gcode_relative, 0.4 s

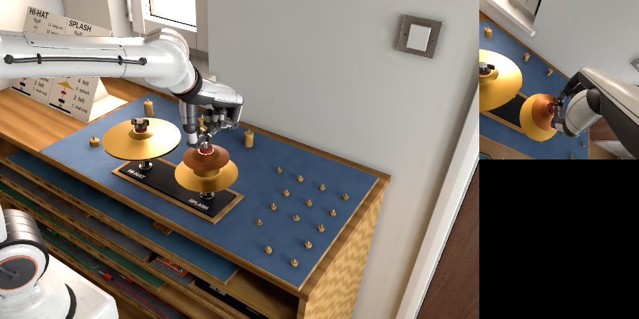R 505 -106 190, 3 -1 -100, 100 0 3, 3, tips 24 49 154, 26 83 156, 9 64 90, -15 61 79, -31 59 72. Base. Camera -180 -644 752, 68 45 -58, 56 -83 2

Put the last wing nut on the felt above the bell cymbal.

G91 G1 X0.0 Y-0.4 Z-5.8 A0.0 B0.0 C0.0 S0.0
